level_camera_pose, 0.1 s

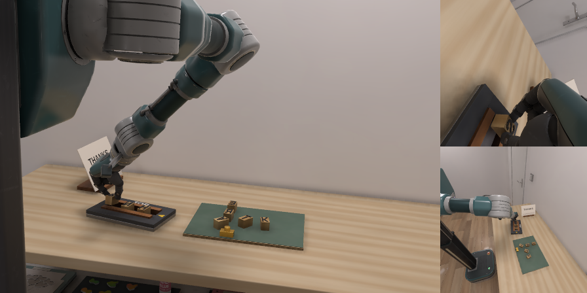R -252 464 1250, 16 91 39, -92 -1 39, 7, tips 15 32 124, 15 62 125, 7 45 63, -10 42 56, -22 42 51. Base. Camera 1363, 1 25 97, 100 -5 0
R437616563516591539408499539007t500500500i500500500m500500500r500500500l500500500 B500500500

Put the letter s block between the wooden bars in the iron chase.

R437616563516590540408499539000t501511497i502489497r500499501
